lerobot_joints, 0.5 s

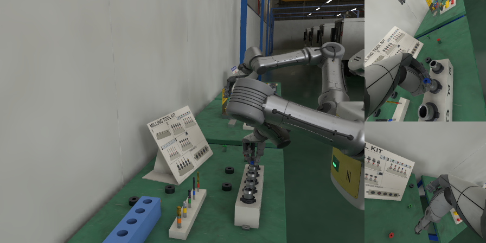R joints 46 132 -43 122 89 -66 71, 432 -625 329, -1 0 -100, 66 -75 -1, 104, tips 9 -10 133, 25 112 135, 7 113 135, -11 113 131. L joints 111 21 -97 127 47 -48 88, 380 -228 136, 3 -3 -100, -42 91 -4, 13, tips 16 -37 134, 25 -65 135, 7 -67 135, -11 -47 60. Torso joints 681. Base. Camera 553 1002 627, 9 -96 -25, -100 -9 -2
{"right_j1.pos": 45.6, "right_j2.pos": 131.8, "right_j3.pos": -42.8, "right_j4.pos": 122.1, "right_j5.pos": 89.0, "right_j6.pos": -66.1, "right_j7.pos": 70.9, "right_grip.pos": 100, "right_thumb_x.pos": 8.8, "right_thumb_y.pos": -10.0, "right_thumb_z.pos": 133.1, "right_index_x.pos": 24.9, "right_index_y.pos": 112.2, "right_index_z.pos": 134.9, "right_middle_x.pos": 6.5, "right_middle_y.pos": 112.7, "right_middle_z.pos": 135.3, "right_ring_x.pos": -11.4, "right_ring_y.pos": 113.1, "right_ring_z.pos": 131.3, "left_j1.pos": 111.1, "left_j2.pos": 20.8, "left_j3.pos": -96.5, "left_j4.pos": 126.8, "left_j5.pos": 46.7, "left_j6.pos": -47.9, "left_j7.pos": 87.8, "left_grip.pos": 12, "left_thumb_x.pos": 16.3, "left_thumb_y.pos": -37.0, "left_thumb_z.pos": 134.0, "left_index_x.pos": 25.3, "left_index_y.pos": -64.9, "left_index_z.pos": 134.8, "left_middle_x.pos": 6.8, "left_middle_y.pos": -66.5, "left_middle_z.pos": 135.2, "left_ring_x.pos": -10.8, "left_ring_y.pos": -46.9, "left_ring_z.pos": 60.3, "t1.pos": 681.1, "forward.pos": 0.0, "left.pos": 0.0, "turn_left.pos": 0.0}

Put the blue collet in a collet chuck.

{"right_j1.pos": 45.5, "right_j2.pos": 131.8, "right_j3.pos": -42.8, "right_j4.pos": 122.1, "right_j5.pos": 89.0, "right_j6.pos": -66.1, "right_j7.pos": 70.9, "right_grip.pos": 100, "right_thumb_x.pos": 8.8, "right_thumb_y.pos": -9.9, "right_thumb_z.pos": 133.1, "right_index_x.pos": 24.9, "right_index_y.pos": 112.2, "right_index_z.pos": 134.9, "right_middle_x.pos": 6.5, "right_middle_y.pos": 112.7, "right_middle_z.pos": 135.4, "right_ring_x.pos": -11.4, "right_ring_y.pos": 113.0, "right_ring_z.pos": 131.4, "left_j1.pos": 110.6, "left_j2.pos": 20.5, "left_j3.pos": -96.7, "left_j4.pos": 126.7, "left_j5.pos": 46.2, "left_j6.pos": -48.2, "left_j7.pos": 88.0, "left_grip.pos": 0, "left_thumb_x.pos": 16.3, "left_thumb_y.pos": -52.0, "left_thumb_z.pos": 129.0, "left_index_x.pos": 24.5, "left_index_y.pos": -57.7, "left_index_z.pos": 133.1, "left_middle_x.pos": 6.3, "left_middle_y.pos": -59.0, "left_middle_z.pos": 132.0, "left_ring_x.pos": -10.8, "left_ring_y.pos": -46.3, "left_ring_z.pos": 60.4, "t1.pos": 681.0, "forward.pos": 0.0, "left.pos": 0.0, "turn_left.pos": 0.0}
